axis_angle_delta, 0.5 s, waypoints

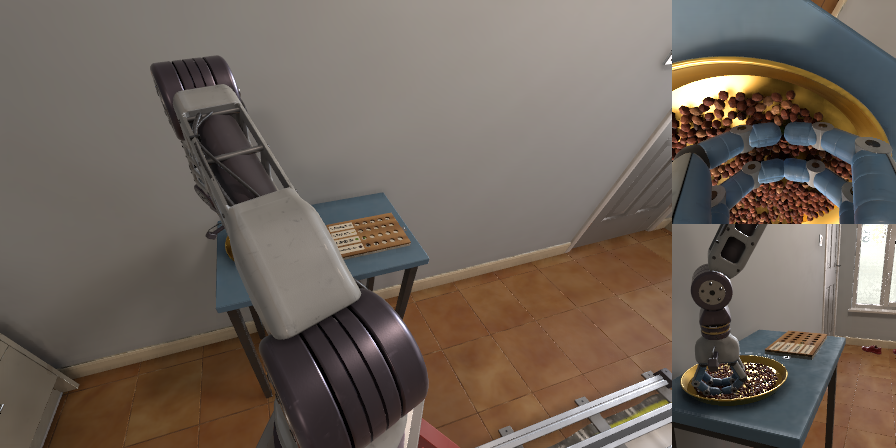R 697 -421 6, -8 -18 -98, 91 -41 0, 2, tips 18 -10 130, 18 8 130, -18 5 131, -18 -6 131. Head -69 42. Camera 173 112 706, 27 -70 -66, -93 -36 0

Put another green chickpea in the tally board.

position: 0.0 0.0 2.4; rotation: -0.51 0.44 -0.74 0.2; gripper: 0.0; thumb: 0.0 0.2 -0.1; index: 0.0 -0.4 -0.2; middle: 0.0 -0.7 -0.5; ring: 0.0 0.7 -0.4
